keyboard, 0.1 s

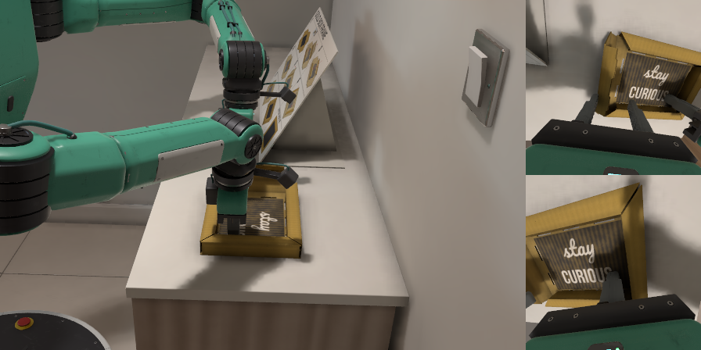R -32 574 857, 0 98 20, -1 20 -98, 0. L -28 526 1021, 0 99 -16, -1 -16 -99, 56. Base. Camera 1389, 2 47 88, 100 -3 0

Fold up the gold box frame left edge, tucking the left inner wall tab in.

L> f2 s5 k1 x1
